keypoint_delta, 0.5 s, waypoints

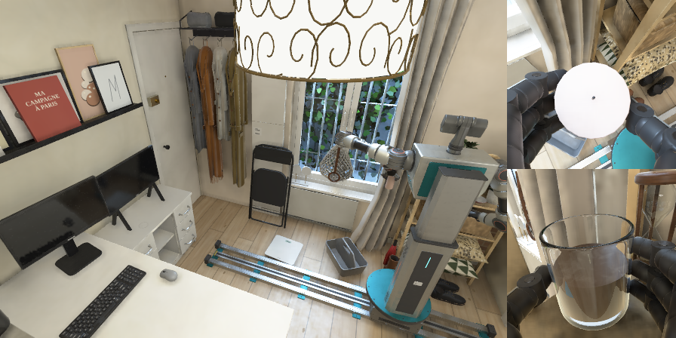R 1397 1199 1740, -41 9 91, 91 0 41, 70, tips 0 -45 145, 23 43 146, 0 43 146, -23 43 146. L 1030 1083 1693, 49 79 37, 60 0 -80, 50, tips 0 33 145, 23 -28 146, 0 -34 145, -23 -28 146. Base. Camera 2060, 0 51 86, 100 1 0

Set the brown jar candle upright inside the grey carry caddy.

R502479417515501506486500493t500532493i500481498m500481498r500481498 L500499499491500512508500489t500471491i500515496m500517495r500515496 B500500500
